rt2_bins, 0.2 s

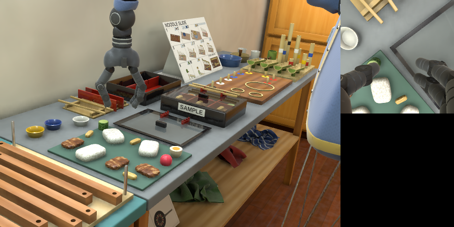R 743 -16 96, -2 -1 -100, -80 -60 2, 63, tips 0 -43 177, 15 42 178, -15 42 178. Camera 196 1080 520, 30 -89 -35, -93 -35 8

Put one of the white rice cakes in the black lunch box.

0 117 172 126 129 127 152 150 128 128 128 128 128 128 128 128 128
